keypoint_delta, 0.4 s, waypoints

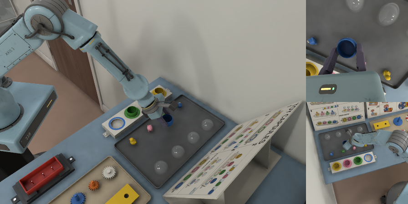R 40 680 556, 52 85 -11, -20 0 -98, 48. Base. Camera 742, -1 71 70, 100 1 0

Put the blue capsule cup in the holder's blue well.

R347484508498501496500501505 B500500500
